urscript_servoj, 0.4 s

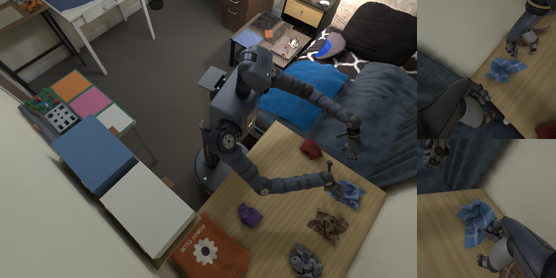R joints 48 6 -48 65 19 -62 31, 677 -19 38, 3 2 -100, 98 21 4, 41, tips 14 19 124, 21 75 126, 4 75 125, -13 75 122, -28 77 109. L joints 49 32 -41 76 56 -63 -8, 666 207 97, 2 -1 -100, -85 53 -2, 22, tips 15 -28 124, 21 -66 125, 4 -65 125, -13 -66 122, -28 -68 109. Torso joints 720. Base. Camera 262 -601 1310, -25 36 -90, 86 52 -3
servoj([0.8354, 0.1056, -0.8422, 1.1322, 0.3240, -1.0800, 0.5396]) # right
rq_move(146) # right
set_thumb([0.014, 0.019, 0.124]) # right
set_index([0.021, 0.075, 0.126]) # right
set_middle([0.004, 0.075, 0.125]) # right
set_ring([-0.013, 0.075, 0.122]) # right
set_little([-0.028, 0.077, 0.109]) # right
servoj([0.8501, 0.5577, -0.7106, 1.3180, 0.9696, -1.1005, -0.1456]) # left
rq_move(196) # left
set_thumb([0.015, -0.028, 0.124]) # left
set_index([0.021, -0.066, 0.125]) # left
set_middle([0.004, -0.065, 0.125]) # left
set_ring([-0.013, -0.066, 0.122]) # left
set_little([-0.028, -0.068, 0.109]) # left
set_torso([0.720])
set_base([0.000, 0.000, 0.0000])

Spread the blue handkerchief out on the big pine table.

servoj([0.8762, -0.0162, -0.8368, 0.9672, 0.1747, -1.1238, 0.7412]) # right
rq_move(147) # right
set_thumb([0.015, 0.019, 0.124]) # right
set_middle([0.004, 0.074, 0.126]) # right
set_ring([-0.012, 0.075, 0.121]) # right
set_little([-0.027, 0.077, 0.109]) # right
servoj([0.8482, 0.5701, -0.7034, 1.3198, 0.9817, -1.1026, -0.1579]) # left
rq_move(197) # left
